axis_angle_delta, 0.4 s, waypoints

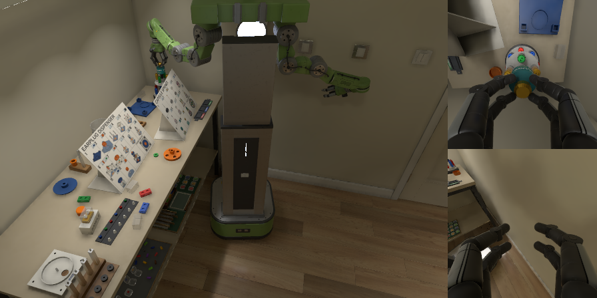R 264 -546 160, 67 51 -54, 60 -80 0, 40, tips 18 -28 147, 18 28 146, -18 28 146, -18 -28 147. L 497 554 258, 0 1 -100, 35 94 0, 21, tips 19 19 147, 18 -18 147, -18 -18 147, -18 18 147. Base. Camera -1484 116 1150, 77 0 -64, 0 -100 -1

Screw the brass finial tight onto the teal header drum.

right position: 0.0 0.0 0.0; rotation: -1.00 -0.03 -0.03 0.8; gripper: 4.0; thumb: 0.0 0.1 0.0; index: 0.0 0.0 0.0; middle: 0.0 0.0 0.0; ring: 0.0 0.0 -0.1
left position: 0.1 0.0 0.0; rotation: 0.00 0.00 1.00 51.0; gripper: 2.1; thumb: 0.0 0.0 0.0; index: 0.0 0.0 0.0; middle: 0.0 -0.1 0.0; ring: 0.0 0.0 0.0
base: 0.0 0.0 0.0
